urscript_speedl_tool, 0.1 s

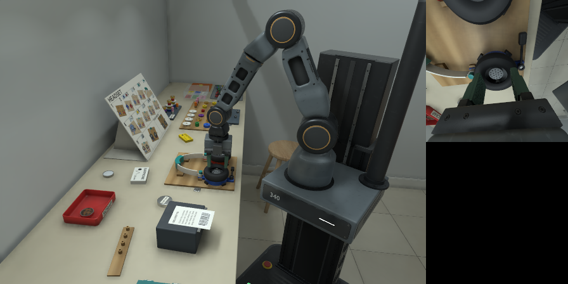R 33 551 949, 0 100 0, 100 0 -8, 50. Base. Camera 621, 1 44 90, 100 -3 0

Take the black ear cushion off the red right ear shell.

speedl(in_tool([0.205, 0.099, -0.029, 0.00, 0.00, -0.43]), a=5)
rq_move(131)
set_base([0.000, 0.000, 0.00])
